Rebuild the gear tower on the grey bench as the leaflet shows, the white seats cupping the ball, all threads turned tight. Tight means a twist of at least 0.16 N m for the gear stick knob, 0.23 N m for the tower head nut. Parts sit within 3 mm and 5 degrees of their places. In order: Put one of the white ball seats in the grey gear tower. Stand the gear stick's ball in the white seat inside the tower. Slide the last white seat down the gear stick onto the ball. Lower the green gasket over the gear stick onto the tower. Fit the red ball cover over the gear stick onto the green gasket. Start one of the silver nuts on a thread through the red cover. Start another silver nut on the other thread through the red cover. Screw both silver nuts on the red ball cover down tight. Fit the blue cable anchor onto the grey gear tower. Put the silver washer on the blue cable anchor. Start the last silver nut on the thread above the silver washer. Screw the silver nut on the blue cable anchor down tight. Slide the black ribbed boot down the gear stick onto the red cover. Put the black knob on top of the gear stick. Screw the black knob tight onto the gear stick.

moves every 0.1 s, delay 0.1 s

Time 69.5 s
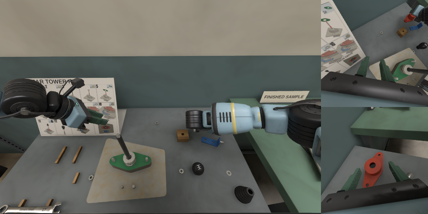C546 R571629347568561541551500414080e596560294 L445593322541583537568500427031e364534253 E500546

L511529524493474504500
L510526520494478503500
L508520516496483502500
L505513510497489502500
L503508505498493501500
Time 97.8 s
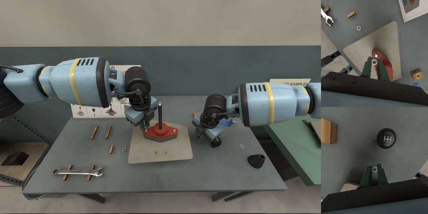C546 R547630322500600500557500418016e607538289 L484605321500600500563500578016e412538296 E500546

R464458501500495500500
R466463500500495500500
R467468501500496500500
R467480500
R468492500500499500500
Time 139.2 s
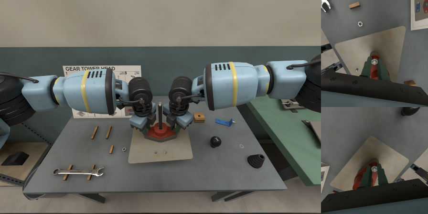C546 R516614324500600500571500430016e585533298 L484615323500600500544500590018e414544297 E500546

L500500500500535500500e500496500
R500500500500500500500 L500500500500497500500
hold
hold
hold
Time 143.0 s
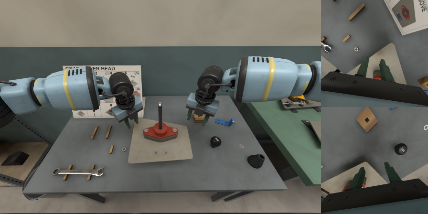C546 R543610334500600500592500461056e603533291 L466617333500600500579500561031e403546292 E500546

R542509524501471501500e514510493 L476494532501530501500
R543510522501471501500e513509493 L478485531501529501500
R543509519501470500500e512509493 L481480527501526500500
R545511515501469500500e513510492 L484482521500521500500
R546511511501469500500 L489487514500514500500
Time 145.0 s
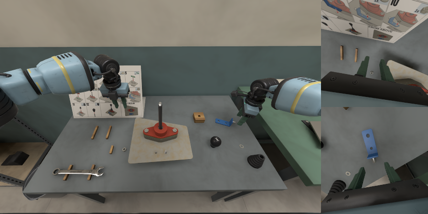C546 R607630352500600500537500593056e620550280 L451610354500600500600500499031e404544293 E500546

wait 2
R498504501500499500500
R495509503
R491517504500499500500
R488522505
R490521504e488508509
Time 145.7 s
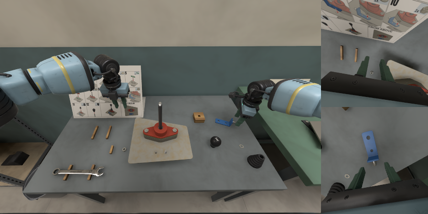C546 R604634353500600500535500594056e618552281 L451610354500600500600500499031e404544293 E500546

R493515503
R495509502
R497506501
hold
hold
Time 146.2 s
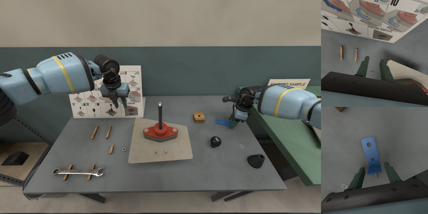C546 R601641354500600500535500594056e614556284 L451610354500600500600500499031e404544293 E500546

R500500500500499500467
hold
R500501500500500500500
hold
hold
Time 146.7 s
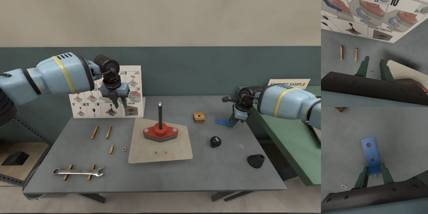C546 R601641355500600500535500594034e614556285 L451610354500600500600500499031e404544293 E500546

hold
R500496500
R500491500
R500481501
R500474500
R500472500
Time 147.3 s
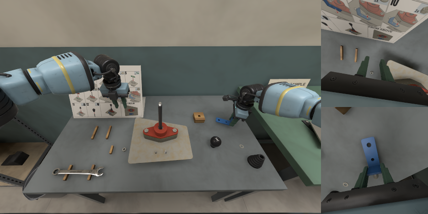C546 R601637355500600500535500594034e615554284 L451610354500600500600500499031e404544293 E500546

R500476500
R500482500
R500489500
hold
hold
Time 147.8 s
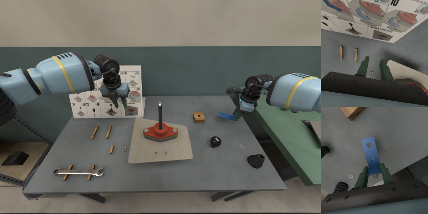C546 R601627355500600500535500594034e617548282 L451610354500600500600500499031e404544293 E500546

hold
B499500500
B490500500
R500499499 B475501500
B461501500
B453501500
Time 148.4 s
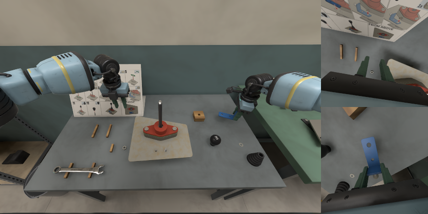C546 R601627354500600499535501594034e617548279 L451610353500600500600500499031e404544290 E500546

B455501500
B465501500
B482501500
hold
hold
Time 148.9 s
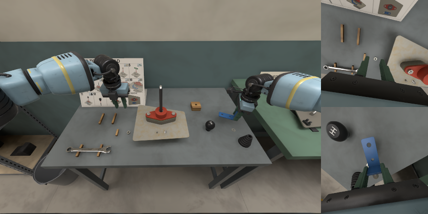C545 R601626355500600500535500594034e617548284 L451609354500600501600500499031e404544294 E500546

hold
hold
hold
hold
hold
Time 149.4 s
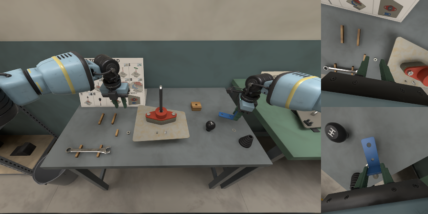C546 R601626355500600500535500594034e617548283 L451610354500600500600500499031e404544293 E500546

hold
hold
R496496498500503500500
R490493497500508500500
R481487494500515500500
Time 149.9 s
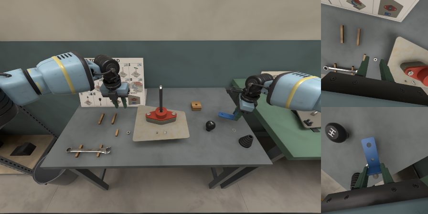C546 R600626354500600500536500593034e618548282 L451610354500600500600500499031e404544293 E500546

R472482491500521500500
R466476489500525500500
R462474487499529500500
R461474487499531501500
R460474487499531501500
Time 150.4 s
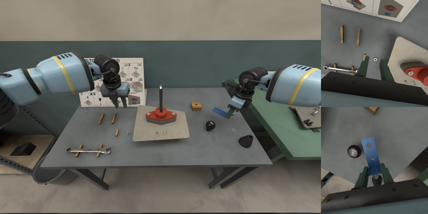C546 R585616349501600500570499572034e618542282 L451610354500600500600500499031e404544293 E500546

R460474487499531500500e492483505
R459475487499531500500e489483507
R459478486499532500500e488485507
R458481486499533500500e486486508
R458486486500534500500e483488510
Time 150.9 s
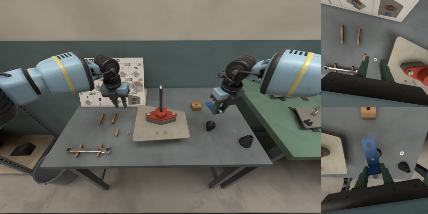C546 R564603342500600500598500522034e614533284 L451610354500600500600500499031e404544293 E500546

R457490486500534500500e480488511
R456492486500534500500
R457498485499534500500
R457501486499534500500
R456504486499534500500
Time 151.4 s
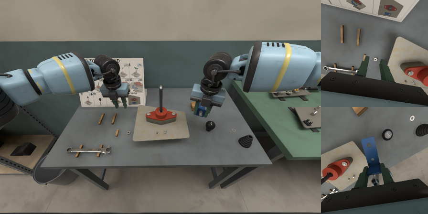C546 R541599334500600500592500461034e603528290 L451610354500600500600500499031e404544293 E500546

R456509486499535500500
R457512486500535500500
R457513486500534500500
R457513486500534500500
R458513486499533499500e461501509
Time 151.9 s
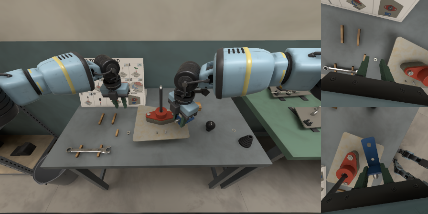C546 R517604326500600500551500414034e586528297 L451610354500600500600500499031e404544293 E500546

R460513486499531499500e461501507
R467513489500524500500e469504505
R475512492500515500500e477505503
R485510495500507500500
R491506497
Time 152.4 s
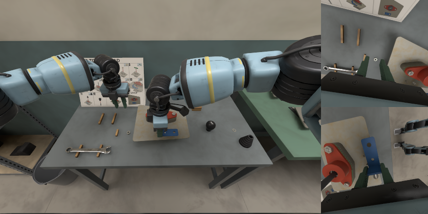C546 R498611319500600500505500400034e569529300 L451610354500600500600500499031e404544293 E500546

R496504498
hold
hold
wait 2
R500500501
R499500503
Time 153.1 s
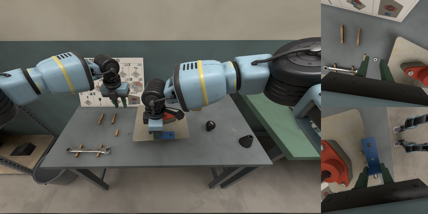C546 R496613319500600500503500400034e566530300 L451610354500600500600500499031e404544293 E500546

R498500504
R497500505
R497501505
R497501505
R497501504
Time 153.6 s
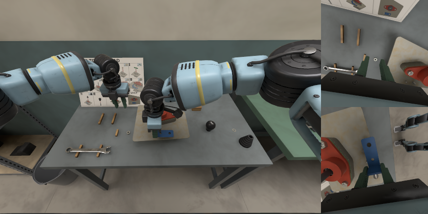C546 R495613321500600500503500400034e565531300 L451610354500600500600500499031e404544293 E500546

R497501504
R498500505
R498500505
R498501505
R497501504
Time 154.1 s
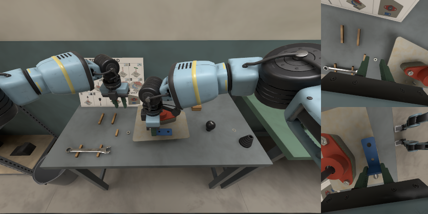C546 R493614324500600500504500400034e563533301 L451610354500600500600500499031e404544293 E500546

R497501504
R497501504
R498501505
R498500505
R498501504
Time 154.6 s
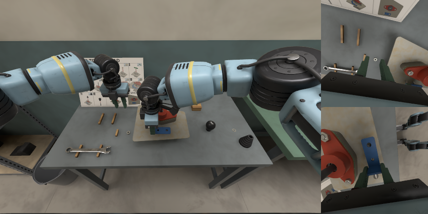C546 R492615326500600500504500400034e561534301 L451610354500600500600500499031e404544293 E500546

R498503503
R499504502
R499504501
R499505500
R500505500
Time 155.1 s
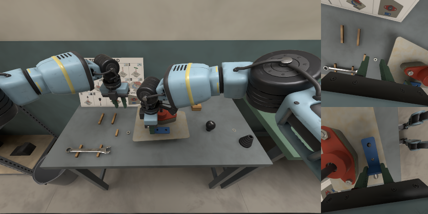C546 R491617327500600500503500400034e560536301 L451610354500600500600500499031e404544293 E500546

R500499500
hold
hold
hold
hold
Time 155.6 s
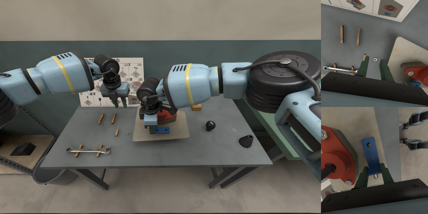C546 R491617327500600500503500400034e559536301 L451610354500600500600500499031e404544293 E500546

hold
R501498500
R501496500
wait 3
R499500500
R499502499
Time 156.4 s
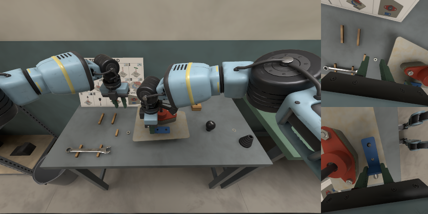C546 R491616327500600500504500400034e560535301 L451610354500600500600500499031e404544293 E500546

R499503499
R499504500
R500504500
R500505500
R500504500
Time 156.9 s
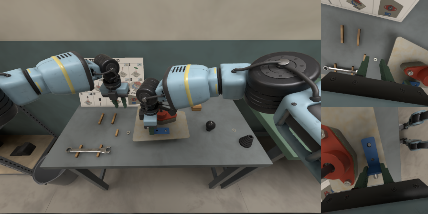C546 R491618327500600500504500400034e559536301 L451610354500600500600500499031e404544293 E500546

R500504500
R501504500
R500504500500501501500
R500503500
R500501500500500500500
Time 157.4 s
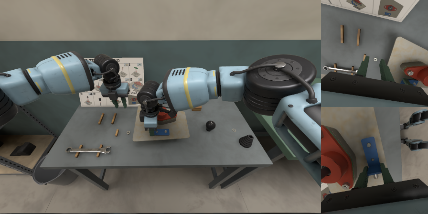C546 R491620327499600500503500400034e559538301 L451610354500600500600500499031e404544293 E500546

hold
hold
R500500500500500500517
hold
hold
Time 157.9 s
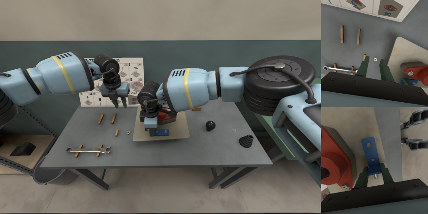C546 R491621327499600500503500400034e559538301 L451610354500600500600500499031e404544293 E500546

hold
hold
hold
R498494500 L500504497500505500500
R496487500 L501509493500511500500
R498480500500499499500 L501517488500521501500
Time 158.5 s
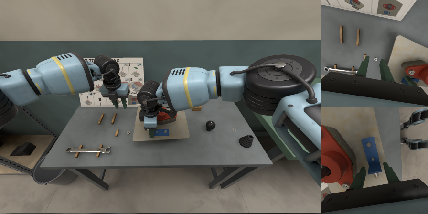C546 R490619327499600500503500400051e559538301 L451611353501600500600500493031e404544293 E500546

R504477499500498498500 L502523483500530501500
R515481497500498497500 L502528480500535500500
R527489496500497496482 L503529478500537500500
R541495495501495494500 L503529479501537500500
R551498494501493492500 L503528481501534500500
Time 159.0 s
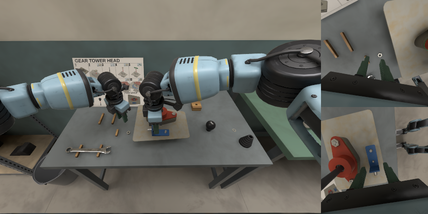C546 R498610326505600501507500400042e563531300 L452624343500600500579500439031e400550290 E500546

R555500494501493492500 L505527486500527500500
R555500494501493492500 L508525492500520500500
R555501496501493491500e532488491 L508520498500511500500e509507504
R555503498501493491500e531488490 L506513501500504500500
R555505500501493492500 L504506502
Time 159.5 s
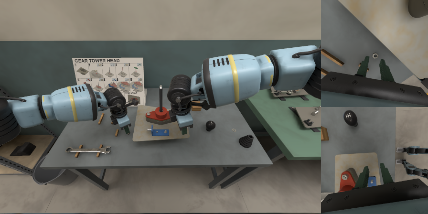C546 R527610323519598505520501402033e582525297 L455637338500600500551500414031e400556290 E500546

R555507502502493492500
R554508506502494491500
R553510508502494491500e531509490
R552513511502493492500e533520488
R552516513503493492500e533524488
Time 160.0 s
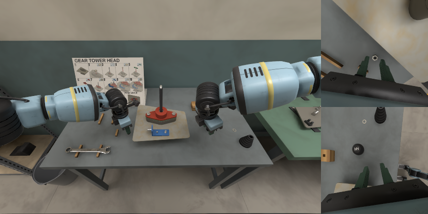C546 R554613326532594511531500405033e598524292 L456637338500600500550500414031e401556290 E500546

R551515517504494492500e528524488
R550519517503494492500e525523488
R548518519503493493500e524522486
R548518519504493493500
R548518519504494493500e518518487
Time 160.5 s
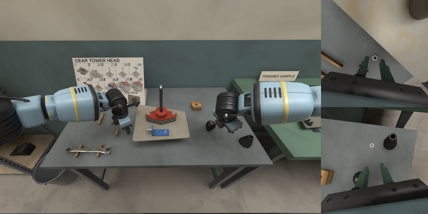C546 R583624336543588521544500410033e614537285 L456638338500600500551500414031e401556291 E500546

R546519518504494493500e515519488
R538519516503496495500
R529518513503497497500
R518516508
R509511505
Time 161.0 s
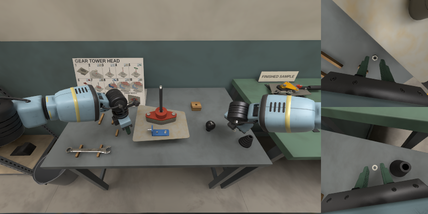C546 R603633344549582529551500414033e620546280 L456638339500600500551500414031e401557291 E500546

R503505503
hold
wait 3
R500501500
R500503502
R499505502
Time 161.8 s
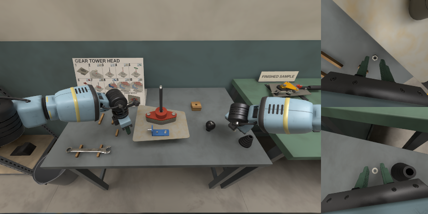C546 R605636346549582530551500414033e620548280 L456638339500600500551500414031e401557291 E500546

R499505502
R500505501
R500505501
R500506500
R500506500
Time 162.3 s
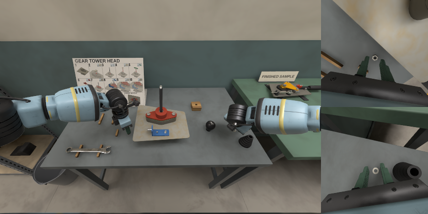C546 R605639346549582530551500414033e619550281 L456638339500600500551500414031e401557291 E500546

R500506500
R500505500
R500505500
R500506500
R500505500
